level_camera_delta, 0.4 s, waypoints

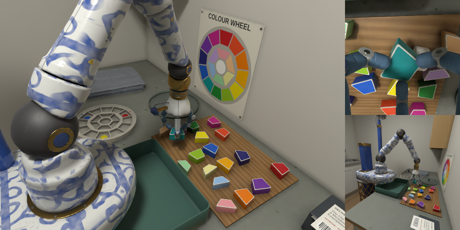R 32 527 673, 0 100 0, 0 0 100, 39, tips 0 -26 132, 24 13 133, -25 13 133. Base. Camera 614, 2 56 83, 100 -3 0

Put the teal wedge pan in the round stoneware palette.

R388479537501546500485t500505497i491497496m509496495 B500500500
